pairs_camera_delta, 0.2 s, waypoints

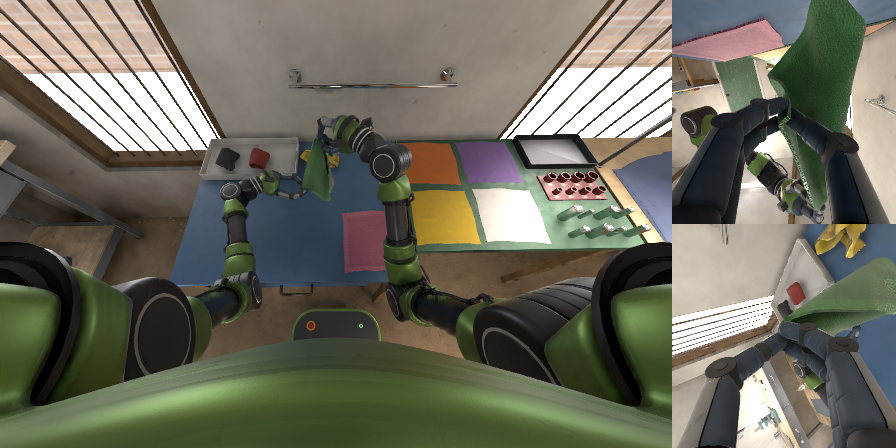R -40 -242 626, -59 -25 77, 41 72 55, 0, tips 0 -6 143, 12 4 145, -12 7 145. L -119 -128 813, 98 15 16, 12 -98 17, 0, tips 0 7 146, 12 -5 146, -12 -7 147. Base. Head 0 63. Camera 1575, 0 -45 -89

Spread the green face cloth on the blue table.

R: position x=+6 y=+1 z=+3 rotation rx=-0.1 ry=-0.4 rz=-0.9 thumb thumb_x=+0 thumb_y=+7 thumb_z=-3 index index_x=+0 index_y=-5 index_z=-2 middle middle_x=+0 middle_y=-6 middle_z=-2 | L: position x=-1 y=-4 z=-5 rotation rx=+1.9 ry=-2.2 rz=+0.0 grip=+1 thumb thumb_x=+0 thumb_y=-15 thumb_z=-8 index index_x=+0 index_y=+10 index_z=-5 middle middle_x=+0 middle_y=+13 middle_z=-6 | head pan=+0.1 tilt=+0.0
